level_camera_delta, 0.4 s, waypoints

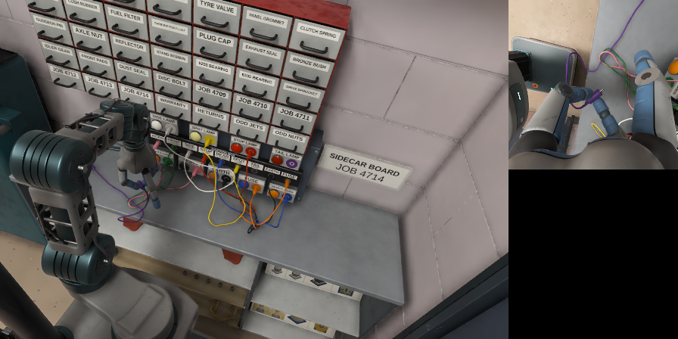R -245 778 676, -1 100 1, 76 0 65, 7, tips 0 -13 156, 98 0 156, 0 13 156, -98 0 156. Base. Camera 1644, 10 70 71, 99 -14 0

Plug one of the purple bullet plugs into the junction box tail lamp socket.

R589494472499517499493t500511494i500500500m500484491r499500499 B500500500
